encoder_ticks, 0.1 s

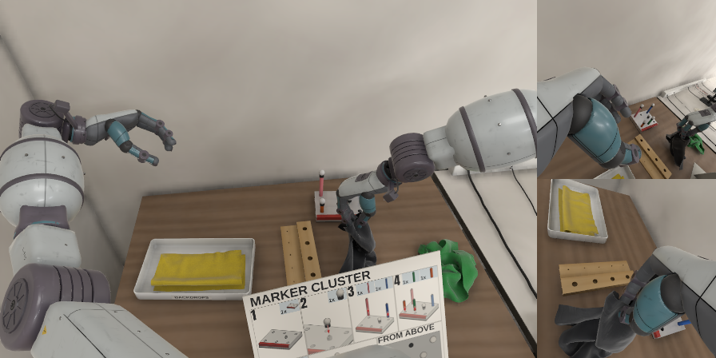R joints 110 44 -121 110 63 -35 42, 638 -94 167, -12 -2 -99, 77 63 -10, 0, tips 22 51 150, 29 70 154, 6 69 153. L joints 78 39 -34 47 111 -94 -13, 808 354 390, -47 -67 -58, -82 57 1, 49, tips 22 -23 154, 30 -93 155, 5 -93 155. Torso joints 530. Base. Camera 28 240 931, 73 -14 -66, -24 -97 -6
3302,2551,670,3302,2769,1646,2527,0,22,51,150,29,70,154,6,69,153,2941,2497,1657,2582,3314,982,1900,49,22,-23,154,30,-93,155,5,-93,155,530,0,0,2048

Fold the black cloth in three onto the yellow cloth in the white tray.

3339,2564,677,3322,2825,1626,2517,0,24,66,145,29,57,149,6,65,151,2939,2495,1656,2578,3314,982,1897,49,21,-23,154,30,-93,155,5,-93,155,531,0,0,2048
